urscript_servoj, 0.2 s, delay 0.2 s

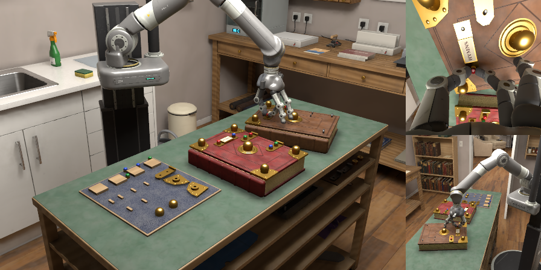R joints -72 49 -11 85 -4 55 11, 327 569 962, 0 0 -100, 85 52 0, 6, tips 0 -16 175, 30 94 176, 0 14 177, -30 95 176. Torso joints 867. Base. Camera 1832 -204 1616, -87 27 -42, 30 95 0
servoj([-1.2593, 0.8537, -0.1878, 1.4824, -0.0623, 0.9636, 0.1990])
rq_move(245)
set_thumb([0.000, -0.016, 0.175])
set_index([0.030, 0.094, 0.176])
set_middle([0.000, 0.014, 0.177])
set_ring([-0.030, 0.095, 0.176])
set_torso([0.867])
set_base([0.000, 0.000, 0.0000])

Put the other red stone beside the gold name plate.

servoj([-1.2583, 0.8607, -0.1860, 1.4817, -0.0589, 0.9555, 0.2014])
rq_move(255)
set_thumb([0.000, 0.000, 0.169])
set_middle([0.000, -0.011, 0.165])
set_base([0.000, 0.000, -0.0003])
